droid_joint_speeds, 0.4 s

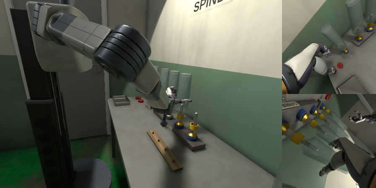R joints 72 45 -115 88 71 38 -87, 637 -112 945, 96 29 0, -29 96 0, 96, tips 15 -15 122, 21 102 126, 4 106 125, -12 103 122, -28 102 104. L joints 84 89 -89 134 58 -62 53, 440 340 1032, 0 0 -100, -100 0 0, 44, tips 16 -17 124, 24 -76 125, 6 -77 125, -10 -40 66, -21 -39 59. Torso joints 749. Base. Camera 304 -748 1166, 15 94 -30, 99 -15 4

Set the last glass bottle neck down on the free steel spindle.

[-0.10, 0.56, -0.07, 0.72, 0.09, 0.04, -0.42, 0.00, 0.000, 0.002, 0.002, 0.000, 0.000, 0.000, 0.000, 0.000, 0.000, 0.000, 0.008, -0.001, 0.000, 0.000, 0.000, 0.00, 0.00, 0.00, 0.00, 0.01, 0.00, 0.00, 0.54, 0.000, 0.000, 0.000, 0.000, 0.000, 0.000, 0.000, 0.000, 0.000, 0.000, 0.000, 0.000, 0.000, 0.000, 0.000, -0.002, 0.000, 0.000, 0.000]
